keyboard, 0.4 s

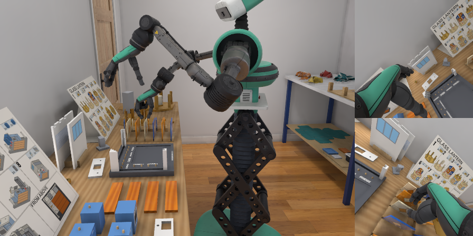R -164 394 1320, -1 100 0, -100 -1 5, 17, tips 15 31 124, 23 63 126, 7 63 126, -10 40 66, -21 39 60. L -190 177 1016, 1 100 -1, 100 -1 -9, 96, tips 15 12 123, 21 -106 124, 4 -106 125, -13 -107 122, -28 -104 102. Base. Camera 513, -1 30 96, 100 2 0

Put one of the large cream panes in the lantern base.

R> a1 f27
